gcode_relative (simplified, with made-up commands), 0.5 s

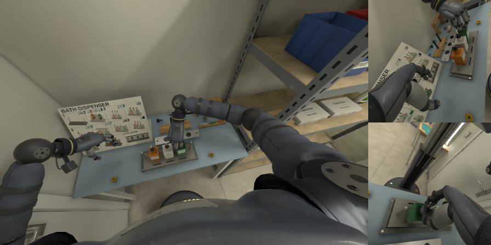R 404 -62 144, 0 0 -100, -93 38 0, 27, tips 15 25 125, 24 67 126, 6 66 126, -10 40 66, -21 39 59. L 411 276 215, 0 0 -100, -71 71 0, 62, tips 15 -8 125, 24 -85 125, 6 -85 125, -10 -40 66, -21 -39 60. Base. Camera 121 -15 739, 56 -14 -82, -23 -97 0

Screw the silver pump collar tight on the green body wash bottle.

T1 G91 G1 X1.5 Y-0.9 Z-0.7 A0.0 B-0.2 C-53.6 S8.9
T1 M100 (thumb) 1.4 15.7 -4.5
T1 M100 (index) -1.6 -7.9 -2.4
T1 M100 (middle) 0.0 -6.2 -3.1
T1 M100 (ring) 0.1 -0.2 -4.5
T1 M100 (little) -0.2 0.1 -3.0
T2 G91 G1 X0.0 Y0.0 Z0.0 A0.0 B0.0 C0.0 S61.5
